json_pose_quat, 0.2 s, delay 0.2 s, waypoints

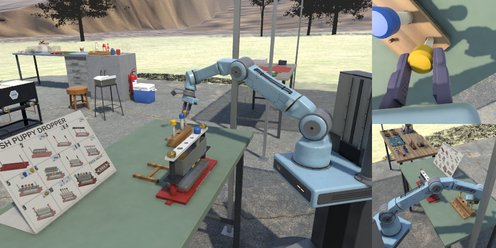R 533 -500 133, 31 15 -94, 42 -91 0, 27. Camera 798 1012 596, -17 -93 -33, -98 19 -2
{"arm": {"position": [0.533, -0.500, 0.133], "rotation": [0.038, -0.961, -0.213, -0.170], "gripper": 0.027}}

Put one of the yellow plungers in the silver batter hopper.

{"arm": {"position": [0.533, -0.500, 0.183], "rotation": [0.041, -0.961, -0.216, -0.168], "gripper": 0.018}}
